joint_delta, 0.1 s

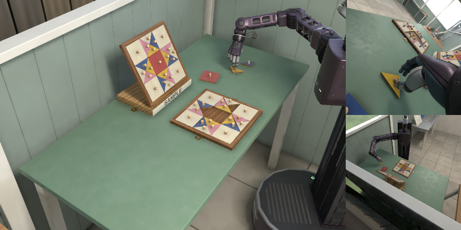R joints 86 79 -101 78 131 -71 -88, 420 -402 45, 0 0 -100, 26 97 0, 22, tips 13 22 104, 20 56 105, 5 56 105, -8 34 55, -18 32 50. Torso joints 587. Base. Camera 613 1253 1011, 7 -78 -63, -100 -9 1

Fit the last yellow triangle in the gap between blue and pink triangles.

R499499500500499501501498t500503500i500498500m500497500r500500500l500500500 B500500500
